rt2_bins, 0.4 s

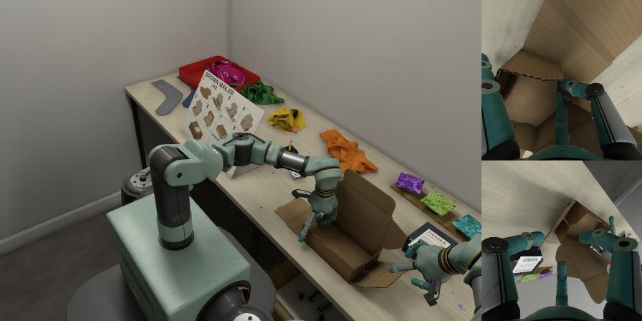R 562 -251 160, 9 50 -86, -7 86 50, 61, tips 0 -38 141, 33 19 140, -33 20 140. L 590 60 38, 9 -1 -100, 39 92 2, 67, tips 0 7 145, 90 -60 131, -8 -5 146. Base. Camera -149 -433 984, 48 61 -63, 80 -60 3

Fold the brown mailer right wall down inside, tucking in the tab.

0 135 104 96 159 133 125 145 128 128 128 128 128 128 128 128 128 128 128 128 128 128 128 162 128 128 128 128 128 128 128 128 128 128 128 128
